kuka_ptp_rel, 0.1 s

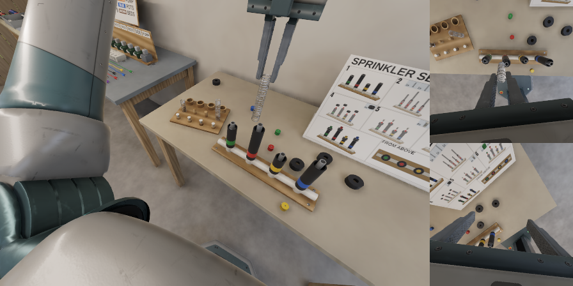R joints 142 40 -128 82 -53 96 -93, 603 -348 418, 0 0 -100, -83 -55 0, 128. L joints 125 29 -94 102 122 -96 74, 518 104 377, 0 1 -100, 0 -100 -1, 24. Torso joints 648. Base. Camera 123 35 569, 56 31 -77, 48 -88 0

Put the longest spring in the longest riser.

L: PTP_REL {A1 0.01, A2 -0.25, A3 0.12, A4 0.09, A5 0.08, A6 0.09, A7 0.35}
L: GRIP(0.0)
